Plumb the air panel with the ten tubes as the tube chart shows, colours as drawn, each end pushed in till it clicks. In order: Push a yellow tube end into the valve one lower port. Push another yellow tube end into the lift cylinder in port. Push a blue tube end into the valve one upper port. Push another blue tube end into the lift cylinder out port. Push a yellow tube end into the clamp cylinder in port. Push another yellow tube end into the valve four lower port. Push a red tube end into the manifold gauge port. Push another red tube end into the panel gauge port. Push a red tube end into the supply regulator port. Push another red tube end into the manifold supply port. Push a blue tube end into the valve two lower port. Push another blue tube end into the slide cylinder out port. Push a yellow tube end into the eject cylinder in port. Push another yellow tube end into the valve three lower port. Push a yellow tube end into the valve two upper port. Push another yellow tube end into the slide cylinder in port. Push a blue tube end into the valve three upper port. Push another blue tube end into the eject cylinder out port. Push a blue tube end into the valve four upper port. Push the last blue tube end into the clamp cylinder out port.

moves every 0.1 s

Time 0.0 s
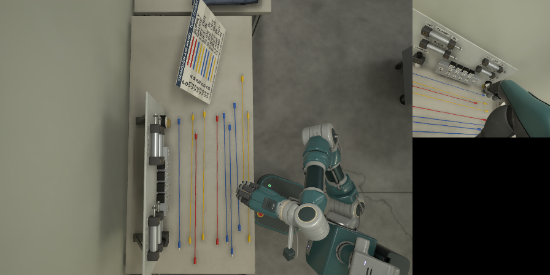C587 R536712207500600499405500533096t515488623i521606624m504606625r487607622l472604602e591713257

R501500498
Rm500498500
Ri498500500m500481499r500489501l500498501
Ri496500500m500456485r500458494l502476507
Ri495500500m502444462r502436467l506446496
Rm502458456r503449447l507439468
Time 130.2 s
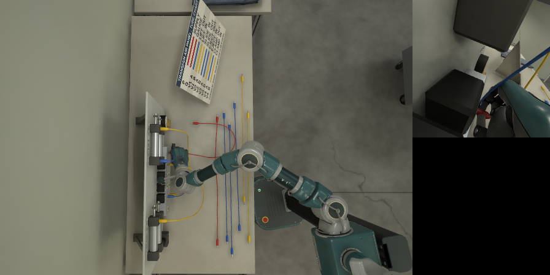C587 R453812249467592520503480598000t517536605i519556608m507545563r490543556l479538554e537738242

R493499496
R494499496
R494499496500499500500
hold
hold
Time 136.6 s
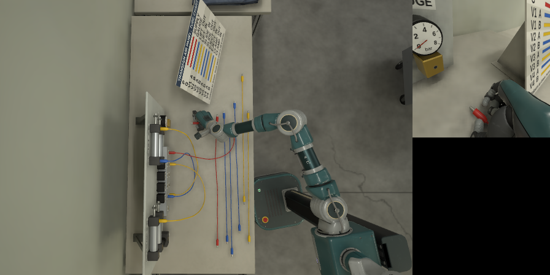C587 R480829287461591486468500595014t517527607i517568608m506544574r490540566l479539560e577740275

R501505500
R501504500
R502504499500501500500
R502505499
R501504499
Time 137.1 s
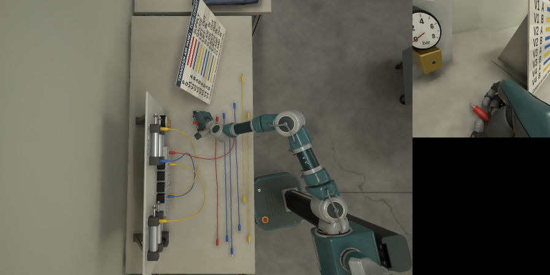C587 R481832287461591487468500595014t517527606i517568608m506544574r490540566l479539560e576741274

R501499499
hold
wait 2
Rt499499500
hold
R501499499t500502500i501497500
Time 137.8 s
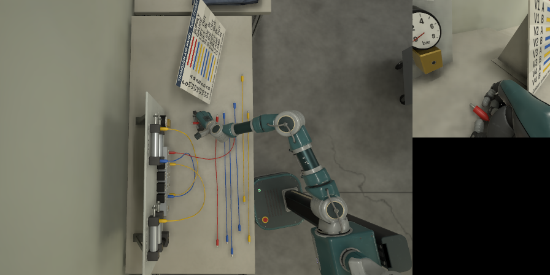C587 R481832288461591487468500595014t517526606i517568608m506544574r490540566l479539560e576741274

Rt500504500i500495500
R501500499
Rt500503500i500495500
Rt500502500i501495500
Rt500502500i501495500
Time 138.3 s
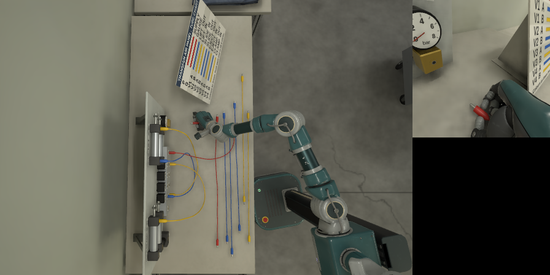C587 R480832287461591487468500595006t518531606i518560608m506544574r490540566l479539560e576741274

Rt500502500i501495500
Rt500503500i500495500
Rt500503499i500496498
Rt501512494i502489493m500500497r500500498l500501498
Rt502519488i504483487r500500497l501500497
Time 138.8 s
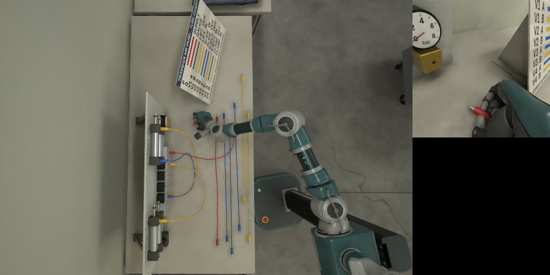C587 R480832287461591487468500595001t517534605i519556607m507544573r490540565l478539559e576741274

Rt502515492i503486491m500500497l501500497
Rt502511495i502489494m500500497r500500497l501501497
Rt502508497i502490495m500500497r500500497l501500497
R501500499m500500497l500500498
Rm500500497r500500497l500500498
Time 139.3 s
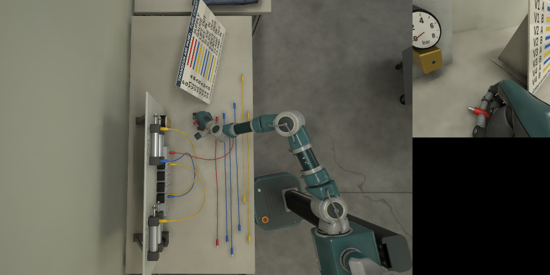C587 R481832287461591487468500595000t517535605i520557608m507544568r490540560l479539555e576741274

hold
Rt502511495i502488493m500500497r500501497l500501498
Rt502513493i502486491m500500497l500501498
Rt502515492i503484490m500500497
R501501499t503517490i504482488m500501498r500501499l500501499
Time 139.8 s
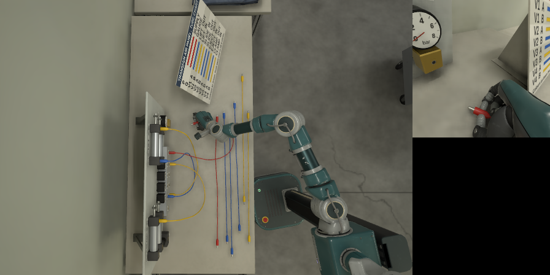C587 R481832287461591487468500595000t517535605i519556607m507544564r490541557l478541552e575741274

Rt503519489i504481487l500501499
Rt503520488i504480486m500501499r500501499
Rr499501499
hold
Rt504520488r500501499l502497503
hold
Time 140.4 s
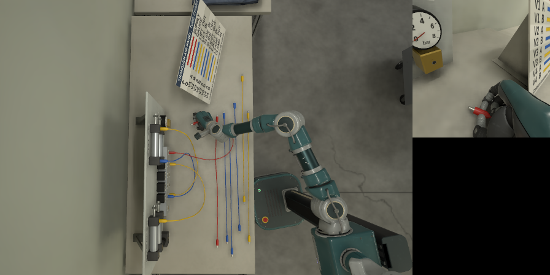C587 R480832287461591487468500595000t517535605i519556607m507545563r490542556l478541551e575741274

hold
hold
Rl501499501
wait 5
R501495499498501499500
R500488499496502498500
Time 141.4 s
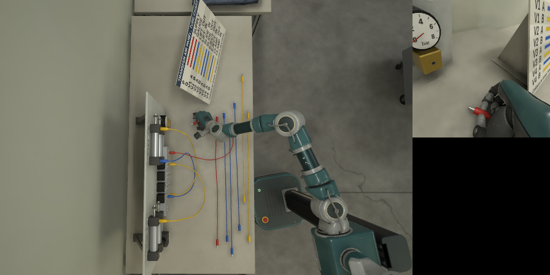C587 R480831287462591485469503595000t517535605i519556608m507545563r490543556l480538554e576741274

R498485499492504498500
R497486498488505497500
R495488498486506496500
R493491497484507496500
R492493497483508496500
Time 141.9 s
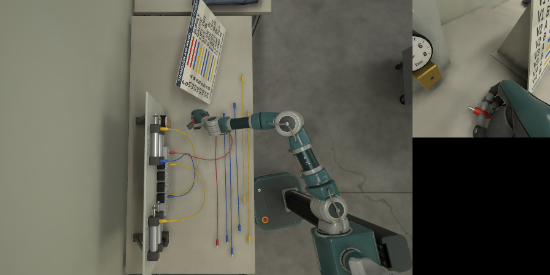C587 R477825286465588467481528594000t517535605i519556608m507545563r490543556l480538554e575739274

R492494497483508496500
R492494497483507496500
R490493496484507496500
R484491496488505497500
R479489496492503499500
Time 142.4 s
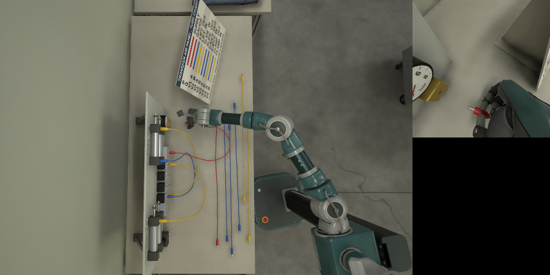C587 R470821284466578448494553584000t517535605i519556608m507545563r490543556l480538554e566740269

R481490497495502500500
R488493498498502500500
R496496499
hold
hold
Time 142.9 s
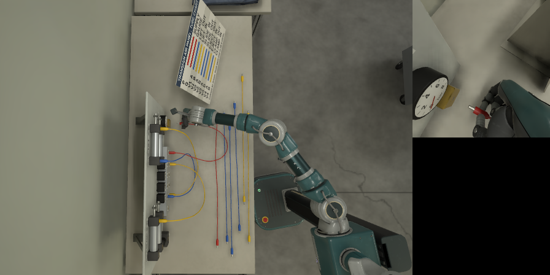C587 R465819284465577446496556583000t518535605i519556608m507545563r490543556l480538554e560741265

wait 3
R502498498
hold
R503498498
hold
hold
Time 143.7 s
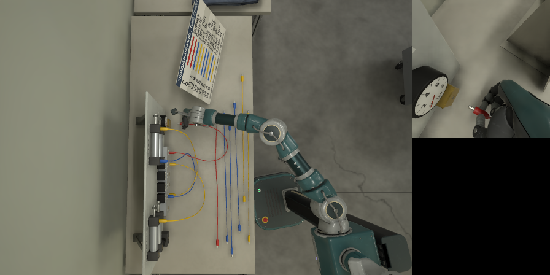C587 R465819283465577447496556583000t518535605i519556608m507545563r490543556l480538554e560741265

hold
R494499499499500499500
R488499499499500498500
R485500497500500497500
R487499498501500497500
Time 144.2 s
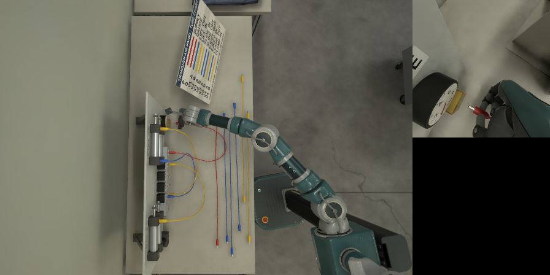C587 R459819284467577446497557582000t518535605i519556608m507545563r490543556l480538554e553743260

R491499498
R496499498
R499498498
R500498499
R499498498
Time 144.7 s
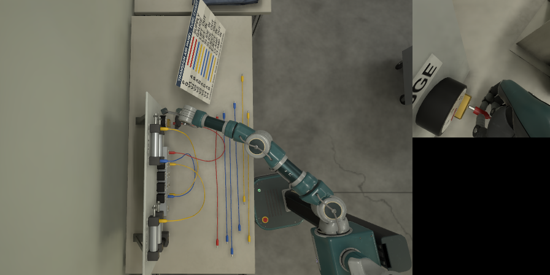C587 R456819284468578446498556583000t518535605i519556608m507545563r490543556l480538554e547746254

R498499497
R498498498
R498498498
hold
hold
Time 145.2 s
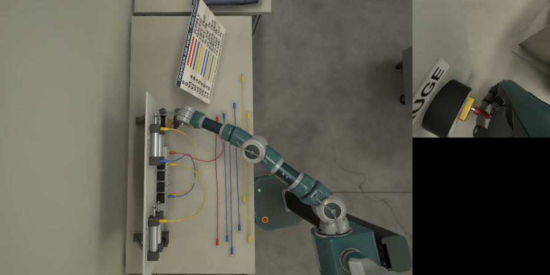C587 R454819284468578446498556583000t517535605i519556608m507545563r490543556l480538554e543749249

hold
R500498496
R498498495
R497498494
R497498494e488510480
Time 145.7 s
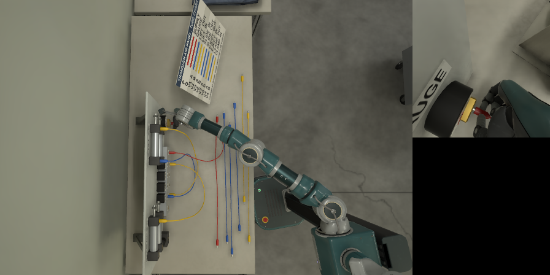C587 R454819284468578446498556583000t516535605i519556608m507545563r490543556l480538554e541751246

R498498493e492507488
R498498493500500501500e498501499
hold
hold
hold
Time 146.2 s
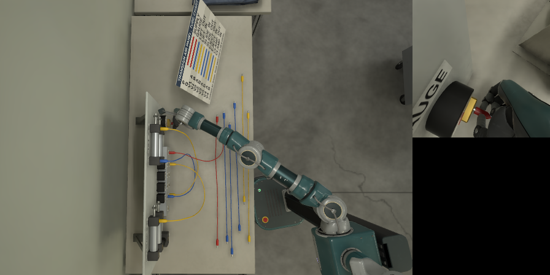C587 R453819284467578447498556583000t516536605i519556608m507545563r490543556l480538554e540752244

R499497493
R499496492
R498496492
R497496492e487512479
Re485516473
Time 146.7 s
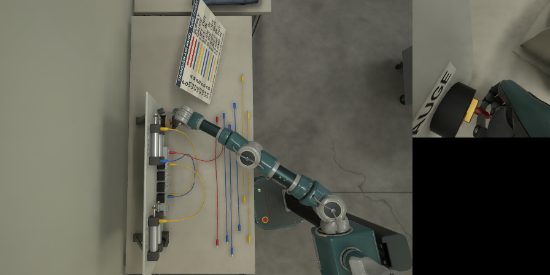C587 R452819284467578447499556583000t517536605i519556608m507545563r490543556l480538554e539752243

hold
R500497491
hold
hold
hold
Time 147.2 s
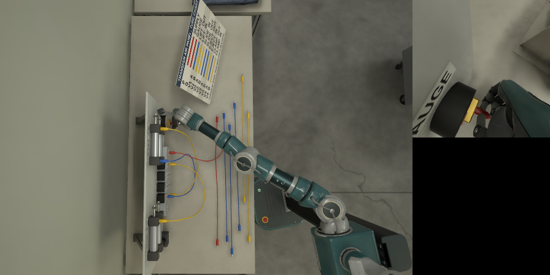C587 R453819284467578447499556583000t517536605i518557608m507545563r490543556l480538554e536755238

R501497494e513488521
R506498495e522479540
R509499496e524482535
R511499496e516491521
R510498495
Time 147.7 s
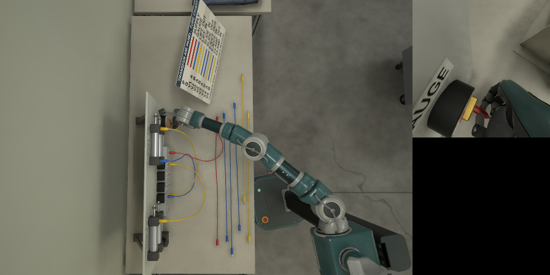C587 R453819283467578446498556583000t520536605i519556608m507545563r490543556l480538554e544747251

hold
R508498496
hold
hold
R503498495
